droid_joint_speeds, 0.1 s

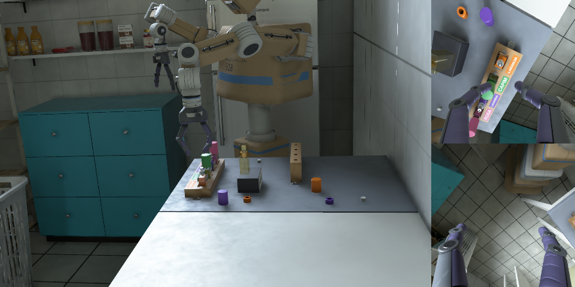R joints 132 42 -104 126 -84 32 83, 308 -270 271, 0 0 -100, 0 100 0, 126, tips 0 -74 146, 0 74 147. L joints 105 11 -136 46 -67 40 -71, 527 299 141, -1 -1 -100, 95 -32 -1, 41, tips 0 29 146, 0 -29 146. Torso joints 529. Base. Camera 1321 1583 581, -54 -80 -27, -81 58 -7

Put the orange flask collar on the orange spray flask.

[0.00, 0.00, 0.00, 0.00, 0.00, 0.00, 0.00, 0.00, 0.000, 0.000, 0.000, 0.000, 0.000, 0.000, -0.02, 0.61, 0.64, 0.33, -0.31, -0.54, 1.07, 0.75, 0.000, 0.000, 0.000, 0.000, 0.010, -0.001, 0.000, 0.000, 0.000, 0.00]
